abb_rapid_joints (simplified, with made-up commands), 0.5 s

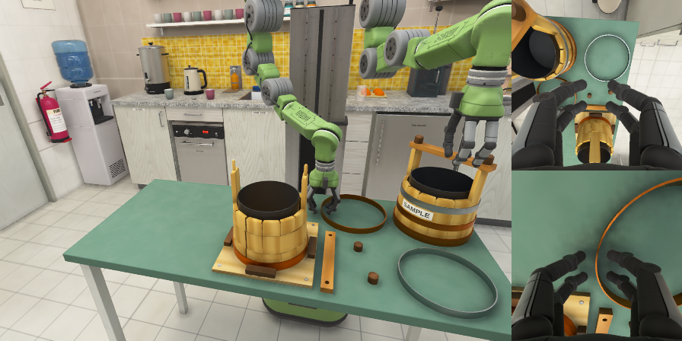R joints -42 -18 62 34 28 -94 -27, 364 58 825, -1 0 -100, -13 99 0, 30, tips 18 -23 146, 18 23 147, -18 23 147, -18 -23 146. L joints 17 11 85 10 130 134 -66, 560 348 1116, 0 0 -100, 100 2 0, 29, tips 18 23 147, 18 -22 147, -18 -23 147, -18 22 147. Torso joints 844. Base. Camera 1226 66 1370, -87 -24 -43, -25 97 -4
T_ROB_R: MoveAbsJ [-42.0,-18.3,62.3,34.3,28.3,-93.8,-27.4], v10, fine, tool0;
T_ROB_R: g_MoveTo 29.7;
T_ROB_R: Set_thumb [18.4,-23.0,146.5];
T_ROB_R: Set_index [18.4,22.7,146.8];
T_ROB_R: Set_middle [-18.4,22.5,146.8];
T_ROB_R: Set_ring [-18.4,-22.5,146.4];
T_ROB_L: MoveAbsJ [17.4,11.3,85.0,9.7,130.4,134.2,-65.9], v10, fine, tool0;
T_ROB_L: g_MoveTo 29.3;
T_ROB_L: Set_thumb [18.5,23.0,146.8];
T_ROB_L: Set_index [18.4,-22.3,146.8];
T_ROB_L: Set_middle [-18.4,-22.8,146.6];
T_ROB_L: Set_ring [-18.4,22.4,146.8];
Set_torso [843.6];
Set_base [0.0,0.0,0.0];

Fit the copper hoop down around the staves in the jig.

T_ROB_R: MoveAbsJ [-42.2,-17.7,60.9,34.2,27.3,-92.2,-27.9], v20, fine, tool0;
T_ROB_R: g_MoveTo 27.2;
T_ROB_R: Set_thumb [18.4,-21.0,146.5];
T_ROB_R: Set_index [18.4,19.7,146.8];
T_ROB_R: Set_middle [-18.4,19.5,146.8];
T_ROB_R: Set_ring [-18.4,-20.5,146.4];
T_ROB_L: g_MoveTo 29.5;
T_ROB_L: Set_thumb [18.6,23.2,147.2];
T_ROB_L: Set_index [18.4,-22.5,146.0];
T_ROB_L: Set_middle [-18.4,-22.8,146.0];
T_ROB_L: Set_ring [-18.4,22.3,146.0];
Set_base [0.0,-0.1,0.0];
